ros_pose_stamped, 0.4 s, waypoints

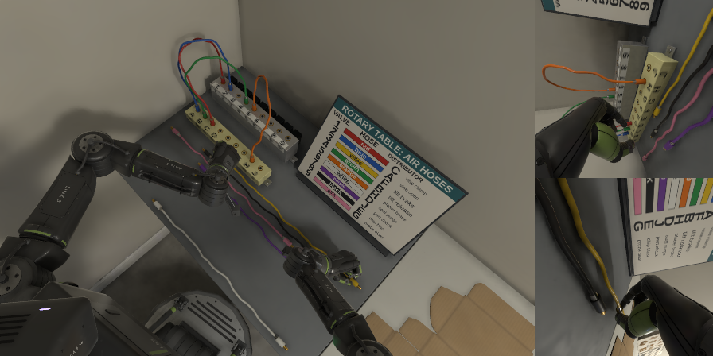R 502 -345 25, -14 -71 -69, 98 -19 0, 1, tips 15 36 123, 16 58 124, 7 45 63, -10 43 56, -22 42 51. L 560 181 120, 13 72 -68, -98 18 0, 13, tips 15 -27 124, 15 -67 125, 6 -43 74, -10 -40 66, -22 -39 59. Base. Camera 241 -212 1034, 35 23 -91, 57 -82 1
right_pose: {position: {x: 0.5019, y: -0.3446, z: 0.0246}, orientation: {x: 0.708, y: 0.585, z: -0.305, w: 0.253}}
right_gripper: {position: 0.0007}
right_thumb: {thumb_x: 0.0155, thumb_y: 0.0359, thumb_z: 0.1227}
right_index: {index_x: 0.0163, index_y: 0.0580, index_z: 0.1240}
right_middle: {middle_x: 0.0067, middle_y: 0.0452, middle_z: 0.0628}
right_ring: {ring_x: -0.0101, ring_y: 0.0428, ring_z: 0.0560}
right_little: {little_x: -0.0219, little_y: 0.0419, little_z: 0.0514}
left_pose: {position: {x: 0.5605, y: 0.1807, z: 0.1198}, orientation: {x: -0.587, y: 0.705, z: 0.255, w: 0.305}}
left_gripper: {position: 0.0131}
left_thumb: {thumb_x: 0.0150, thumb_y: -0.0269, thumb_z: 0.1243}
left_index: {index_x: 0.0154, index_y: -0.0669, index_z: 0.1251}
left_middle: {middle_x: 0.0064, middle_y: -0.0431, middle_z: 0.0738}
left_ring: {ring_x: -0.0099, ring_y: -0.0403, ring_z: 0.0657}
left_little: {little_x: -0.0215, little_y: -0.0395, little_z: 0.0594}
base: {forward: 0.0000, left: 0.0000, turn_left: 0.000}

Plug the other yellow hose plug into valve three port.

right_pose: {position: {x: 0.4796, y: -0.4652, z: 0.0241}, orientation: {x: 0.708, y: 0.585, z: -0.305, w: 0.253}}
right_gripper: {position: 0.0000}
right_thumb: {thumb_x: 0.0209, thumb_y: 0.0678, thumb_z: 0.1066}
right_index: {index_x: 0.0223, index_y: 0.0273, index_z: 0.1074}
right_middle: {middle_x: 0.0066, middle_y: 0.0453, middle_z: 0.0635}
right_ring: {ring_x: -0.0102, ring_y: 0.0430, ring_z: 0.0557}
right_little: {little_x: -0.0215, little_y: 0.0419, little_z: 0.0514}
left_pose: {position: {x: 0.5664, y: 0.0310, z: 0.0926}, orientation: {x: -0.581, y: 0.709, z: 0.254, w: 0.310}}
left_gripper: {position: 0.0135}
left_thumb: {thumb_x: 0.0152, thumb_y: -0.0265, thumb_z: 0.1240}
left_index: {index_x: 0.0153, index_y: -0.0667, index_z: 0.1251}
left_middle: {middle_x: 0.0063, middle_y: -0.0431, middle_z: 0.0739}
left_ring: {ring_x: -0.0100, ring_y: -0.0403, ring_z: 0.0653}
left_little: {little_x: -0.0209, little_y: -0.0394, little_z: 0.0587}
base: {forward: -0.0002, left: 0.0000, turn_left: 0.000}
